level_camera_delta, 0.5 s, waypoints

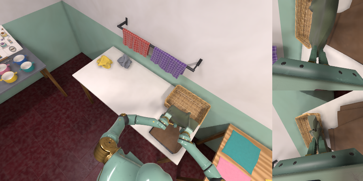R 483 1085 291, 47 68 56, -44 73 -52, 8. L 341 1088 404, 46 69 56, -45 72 -53, 8. Base. Camera 1288, 5 86 51, 100 -6 0

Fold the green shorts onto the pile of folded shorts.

R480526477502500499497 L480526477502500499496 B500500500
